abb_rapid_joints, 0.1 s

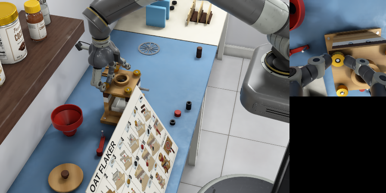R joints -41 49 -40 93 21 61 65, 636 132 170, 0 -1 -100, -7 -100 1, 19, tips 0 -22 175, 30 124 158, 0 20 177, -30 115 166. Torso joints 906. Base. Camera 90 1090 1098, 28 -68 -67, -93 -38 -1
MoveAbsJ [-41.2,49.0,-40.2,93.3,21.1,61.2,64.5], vmax, fine, tool0;
g_MoveTo 18.6;
Set_thumb [0.0,-22.2,175.2];
Set_index [30.3,123.6,158.0];
Set_middle [0.0,19.7,177.4];
Set_ring [-30.3,114.7,165.5];
Set_torso [906.5];
Set_base [0.0,0.0,0.0];

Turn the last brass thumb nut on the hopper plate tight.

MoveAbsJ [-45.4,52.5,-47.2,92.7,26.1,65.4,87.5], vmax, fine, tool0;
g_MoveTo 3.7;
Set_thumb [0.0,2.1,164.5];
Set_index [30.3,125.6,156.7];
Set_middle [0.0,-14.8,160.0];
Set_ring [-30.3,116.8,163.7];
